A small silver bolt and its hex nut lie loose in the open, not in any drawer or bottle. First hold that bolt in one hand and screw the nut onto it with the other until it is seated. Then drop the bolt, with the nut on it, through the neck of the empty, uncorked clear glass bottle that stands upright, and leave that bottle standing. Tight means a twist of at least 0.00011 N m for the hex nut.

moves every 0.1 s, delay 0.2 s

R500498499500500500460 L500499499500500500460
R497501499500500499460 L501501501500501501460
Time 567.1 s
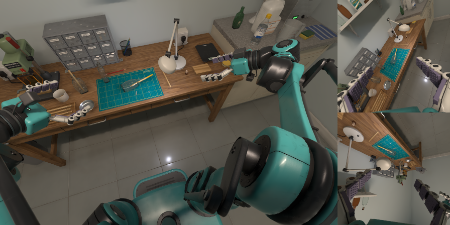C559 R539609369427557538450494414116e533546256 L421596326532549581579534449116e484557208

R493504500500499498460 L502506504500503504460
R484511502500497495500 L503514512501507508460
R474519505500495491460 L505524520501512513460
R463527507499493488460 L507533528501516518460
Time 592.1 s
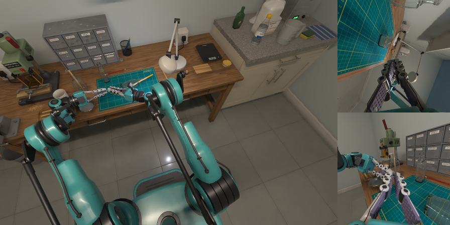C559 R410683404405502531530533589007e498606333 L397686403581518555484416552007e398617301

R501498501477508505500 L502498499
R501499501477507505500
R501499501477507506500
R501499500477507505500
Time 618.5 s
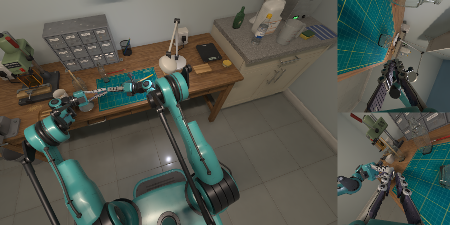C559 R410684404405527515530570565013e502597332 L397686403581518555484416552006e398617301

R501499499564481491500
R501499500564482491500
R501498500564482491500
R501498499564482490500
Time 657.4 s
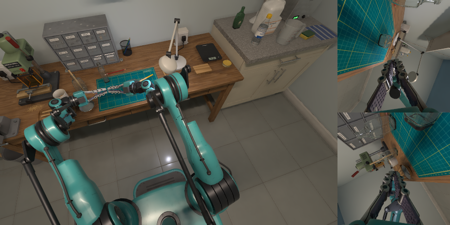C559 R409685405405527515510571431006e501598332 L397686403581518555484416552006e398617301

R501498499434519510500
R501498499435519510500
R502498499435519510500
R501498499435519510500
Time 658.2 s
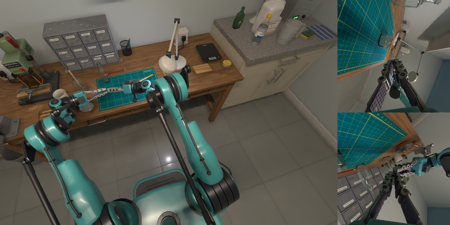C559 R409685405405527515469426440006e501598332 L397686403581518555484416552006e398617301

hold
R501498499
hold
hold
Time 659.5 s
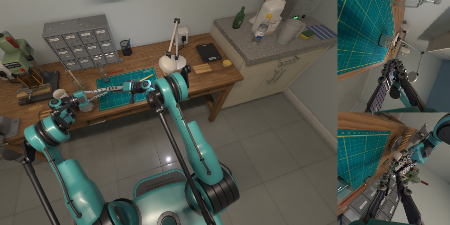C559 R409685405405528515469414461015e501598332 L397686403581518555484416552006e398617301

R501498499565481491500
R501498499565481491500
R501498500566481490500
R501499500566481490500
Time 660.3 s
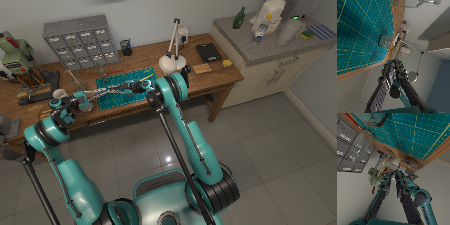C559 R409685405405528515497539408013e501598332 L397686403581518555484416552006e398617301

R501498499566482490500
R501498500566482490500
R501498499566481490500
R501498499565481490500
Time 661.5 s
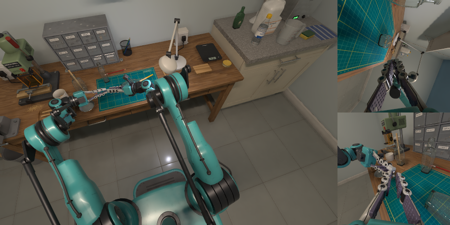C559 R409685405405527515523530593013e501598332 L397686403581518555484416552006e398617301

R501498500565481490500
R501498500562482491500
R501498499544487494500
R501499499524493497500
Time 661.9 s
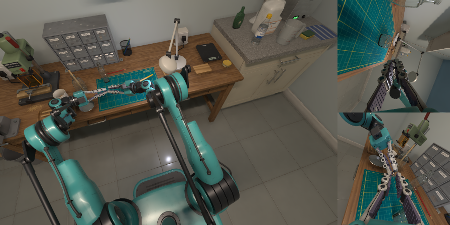C559 R409685405405528515498447584013e501598331 L397686403581518555484416552006e398617301

hold
R501498500503500500487
hold
R501498499500500500500
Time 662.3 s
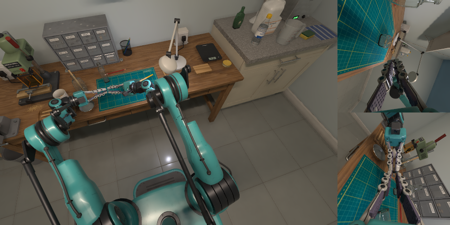C559 R409685405405527515488424564013e501598332 L397686403581518555484416552006e398617301

hold
hold
hold
R501498499496501501500
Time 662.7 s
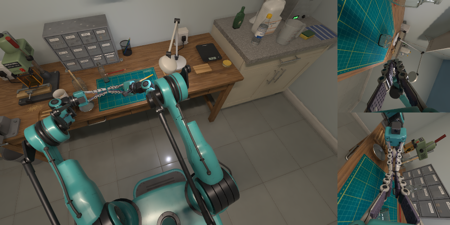C559 R409685405405527515488424564006e501598332 L397686403581518555484416552007e398617301

R501498499479506503500
R501498499458512506500
R501498499443516509500
R501498499437518510500
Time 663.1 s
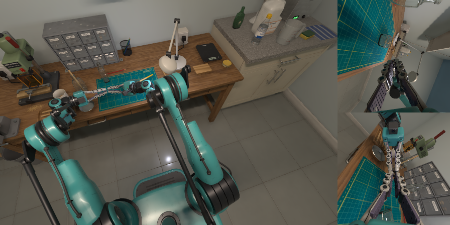C559 R409685405405527515492433574006e501598332 L397686403581518555484416552006e398617301

R501498500435519510500
R501498500434519510500
R501498499434519510500
R501498499434518510500
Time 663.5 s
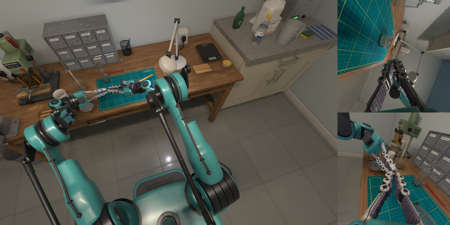C559 R409685405405527515519509598006e501598332 L397686403581518555484416552006e398617301

R501498499434518510500
R501498499434518510500
R501498500434519510500
R501498499434519510500
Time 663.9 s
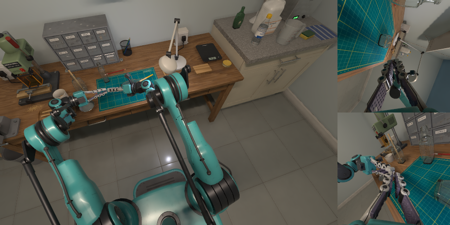C559 R409685405405527515531576557006e501598332 L397686403581518555484416552006e398617301

R501498499434519510500
R501498499434519510500
R501498500434519510500
R501498500434519510500
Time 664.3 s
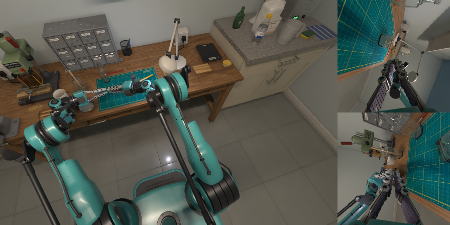C559 R409685405405528515526596491006e501598332 L397686403581518555484416552006e398617301

R501498500434519510500
R502498499434519510500
R502498499434519510500
R501498499437518510500
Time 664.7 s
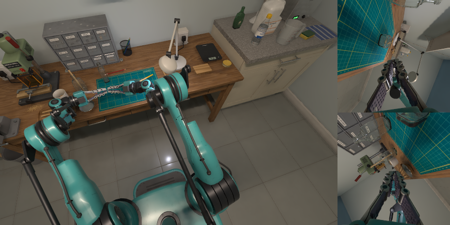C559 R409685405405528515503555416006e501598332 L397686403581518555484416552007e398617301

R501498499455513507500
hold
hold
hold
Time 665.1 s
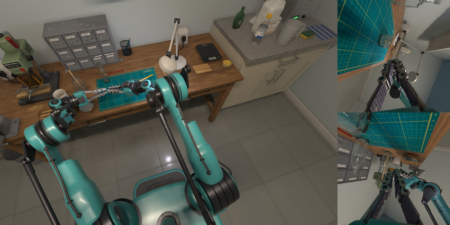C559 R409685405405527515485501401006e501598332 L397686403581518555484416552007e398617301

hold
hold
R501498500499501500514
hold
hold
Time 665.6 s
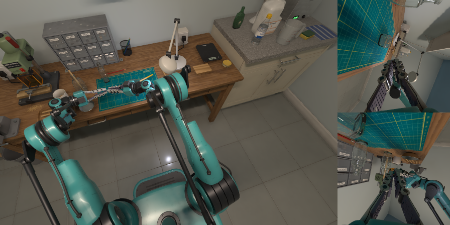C559 R409685405405528515484499401006e501598332 L397686403581518555484416552006e398617301

hold
R503498499
R506497498
R513496497501500500500 L501496500
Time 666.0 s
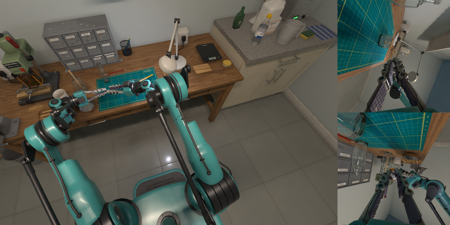C559 R409685405405528515484498401020e501598331 L397686403581518555484416552006e398617301

R521495494502500498500 L499493500500500501500
R531496489503500495515 L498490501500500504500
R539499483505500490500 L497486502500499508500
R546503477507500485500 L497484504499498514500
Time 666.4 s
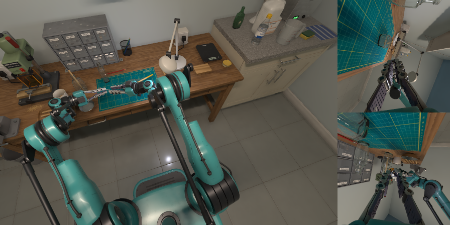C559 R415684403406530516483500401020e504594331 L397685403581519555485416552006e398616301

R549506473510500480500 L497484506499498520500
R552504474512500477500 L498486508499497526500
R552498479513501475500 L498488510498497530500
R551489488513501473500 L500489510498496532500
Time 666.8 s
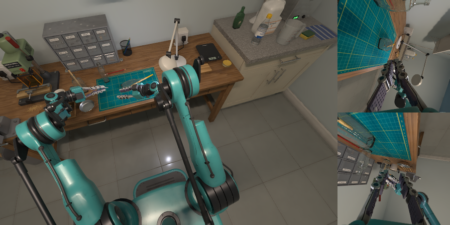C559 R430686395414546520484514402035e509582325 L395680405574535557501415552006e401604299

R549478497513501472500 L500489510498496533500
R548470504514501471500 L499489510498496534500
R548464508515501470500 L499489510498497534500
R547462510515501470500 L499488511498497534500
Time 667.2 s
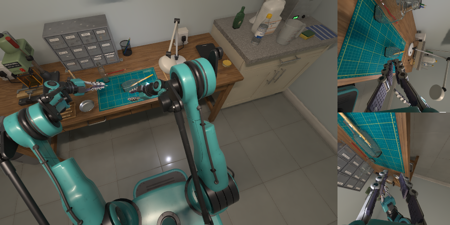C559 R447681392432567529491532406035e515566312 L394677409554561558530422555006e410588296

R547461511515501471500 L499487512499497534500
R545462511515501472500 L498484514500497534500
R541465511514502475500 L498480518502499535500
R534470509511502479500 L498475523503500537500
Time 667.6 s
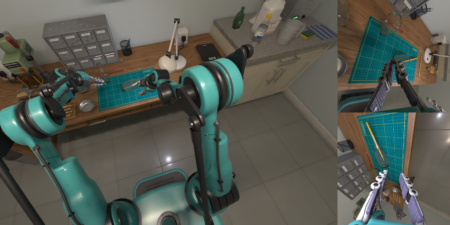C559 R461670396454579540502547412035e520557300 L394674413528576558553437557006e418579294

R525477507508501484500 L499470529505502538500
R515485504506501490500 L499467532506504539500
L499465534506505539500
L499469533506505537500
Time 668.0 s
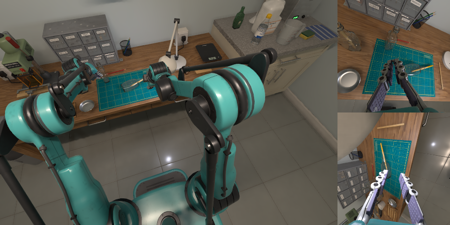C559 R472661399475582551514555418035e523552288 L392665422492578561578467553006e430572293

L499475531506504532500
R501498500500500500500 L498485526505503525500
L497496520503502516500
R500498499 L497503513502501509500
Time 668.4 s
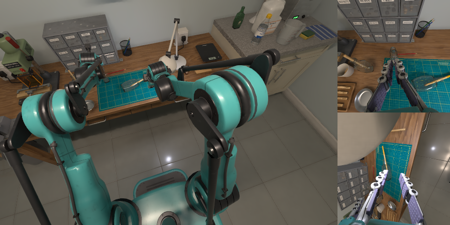C559 R472660399476582552514556419035e523551288 L392657433467566567588496548006e436574296

L498505507
L499504503
hold
L500500500
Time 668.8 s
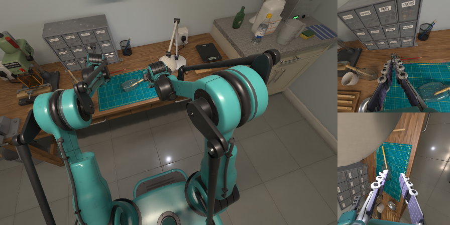C559 R472660399476582552514556418035e523551287 L391658436462562568588502547006e436576298

hold
hold
hold
hold
hold
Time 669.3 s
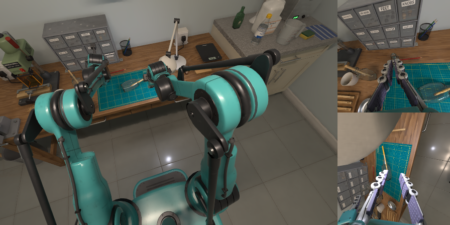C559 R472660399476582552514556418035e523551287 L391659437462562568588502547006e436577299

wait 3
L497499504
L494499510
L489500518
L486501523
L485503524
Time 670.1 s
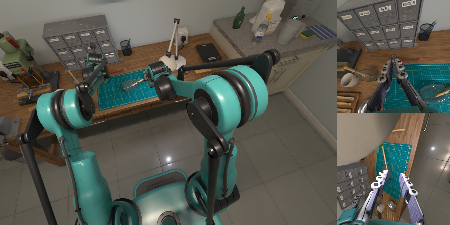C559 R472660399476582552514556418035e523551288 L389659440462563568588502547006e435580301

L487505521
L492507514
R501498499 L496509507
L499509502
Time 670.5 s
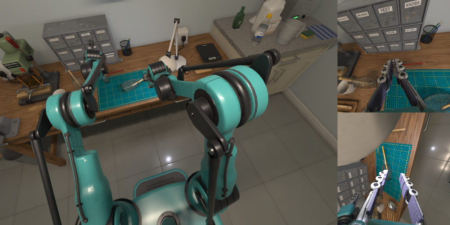C559 R472660399476582552514556418035e523551287 L385661447462563568588502547006e433586305

L500507500
L501504499
L501501499500500500513
hold
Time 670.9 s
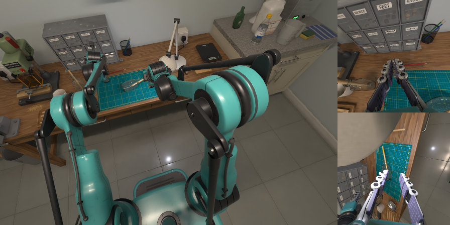C559 R473660399476582552514556418035e523551287 L384665448462562568588502547006e432590307

hold
hold
hold
hold
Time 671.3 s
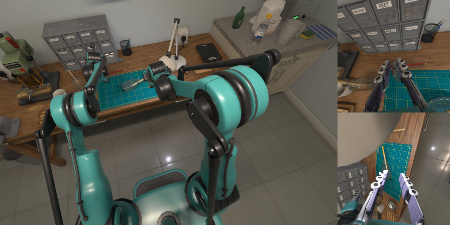C559 R473660399476582552514556418035e523551287 L384665448462562568588502547020e433590307

hold
hold
L501495497
L502491494
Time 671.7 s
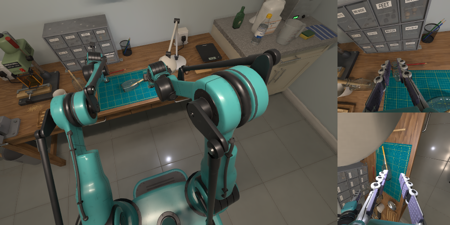C559 R473660399476582552514556418035e523551287 L384665448462562568588502547020e433590307

L505485487500499499500
L508480479500499497530
L511478467499498494500
L513478455498497491500
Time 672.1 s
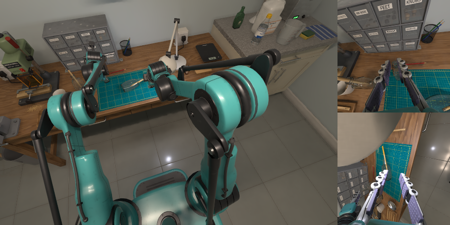C559 R473660399476582552514556418035e523551287 L385661445463563568588501548020e433585304

L515481444497495488500
L517484437496494485500
L517487433496494483500
L517487432496494483500
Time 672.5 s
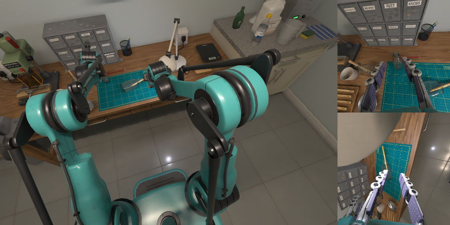C559 R473660399476582552514556418035e523551287 L390655428468569565585491552050e435571292

L515488436496494484500
L514489443496495486500
L511492457497496489500
L508494470497497492500
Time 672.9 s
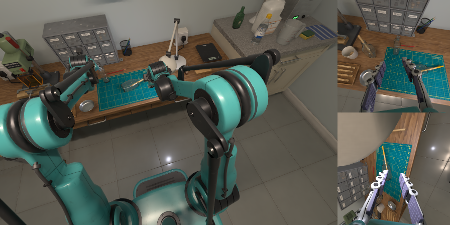C559 R473660399476582552514556418035e523551288 L395651407477577560579478558050e438559277

L504496483498498495500
hold
hold
hold
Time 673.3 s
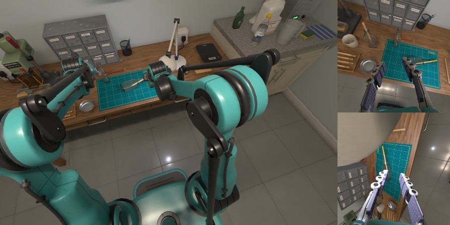C559 R472660399476582552514556418035e523552288 L397650399481580558575474560050e438556272

hold
hold
hold
hold
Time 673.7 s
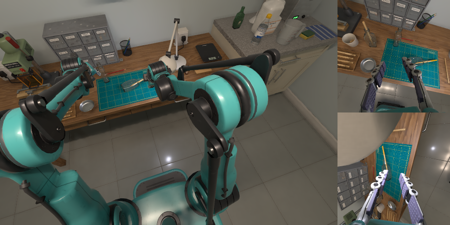C559 R472660399476582552514556418035e523551288 L397650399481580557575474561050e438556272

hold
hold
hold
hold
